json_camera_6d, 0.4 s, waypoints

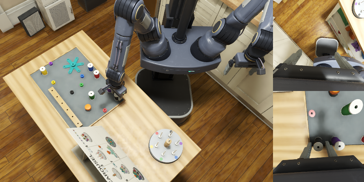R -107 20 1256, -5 45 89, -70 -66 29, 45. L 471 -87 1068, -5 45 89, -100 -1 -4, 110. Base. Camera 1185, 5 -45 -89
{"right": {"position": [-0.107, 0.020, 1.256], "rotation": [-0.717, 0.606, -0.345, -0.695, -0.656, 0.294], "gripper": 0.045}, "left": {"position": [0.471, -0.087, 1.068], "rotation": [0.009, 0.891, -0.453, -0.999, -0.013, -0.045], "gripper": 0.110}, "base": [0.000, 0.000, 0.000]}

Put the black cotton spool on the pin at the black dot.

{"right": {"position": [-0.107, 0.021, 1.256], "rotation": [-0.719, 0.606, -0.340, -0.693, -0.655, 0.300], "gripper": 0.005}, "left": {"position": [0.472, -0.087, 1.068], "rotation": [0.009, 0.893, -0.451, -0.999, -0.012, -0.045], "gripper": 0.110}, "base": [0.000, 0.000, 0.001]}
